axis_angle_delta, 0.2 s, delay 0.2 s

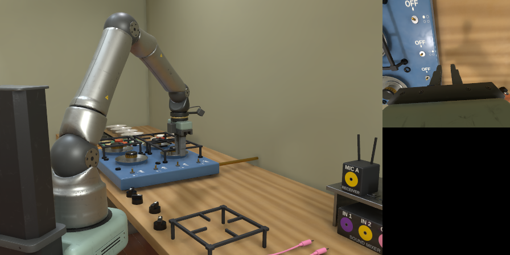R 557 -53 982, 1 -1 -100, -62 -79 0, 22. Base. Camera -657 -598 1307, 91 38 -17, 38 -93 -1

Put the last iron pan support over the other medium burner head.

position: -9.1 -8.0 -0.7; rotation: -0.09 0.32 0.94 0.9
base: 0.0 0.0 0.0
